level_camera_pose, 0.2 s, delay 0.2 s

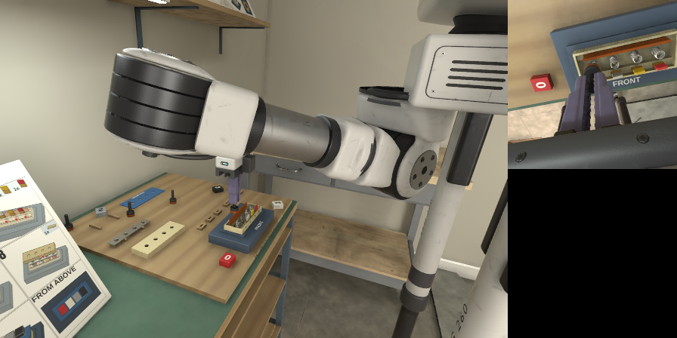R -32 324 647, 0 100 0, 37 0 93, 6. Base. Camera 450, 2 36 93, 100 -5 0
R492581412500600500537500593006 B500500500

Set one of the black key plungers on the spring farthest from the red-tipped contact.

R494585411500600500537500593004
